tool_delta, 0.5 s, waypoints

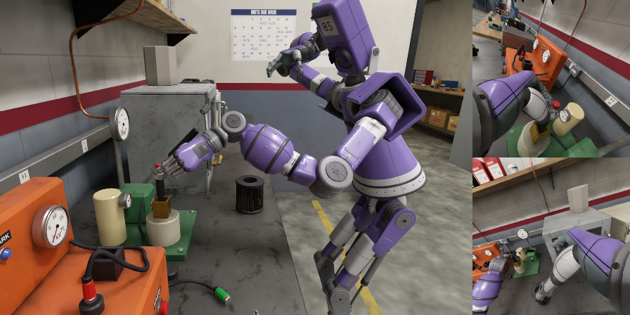R 178 38 1136, -28 65 -71, -94 -4 33, 96, tips 15 -12 123, 21 106 124, 4 106 125, -13 107 122. L -195 272 725, -82 56 16, 18 -1 98, 5, tips 15 -32 124, 16 -57 126, 7 -45 62, -10 -43 56. Camera 1388, 0 31 95, 100 0 0

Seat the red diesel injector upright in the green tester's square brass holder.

R500500500 L473502519500500500495t501487496i502513496m500500500r500501501
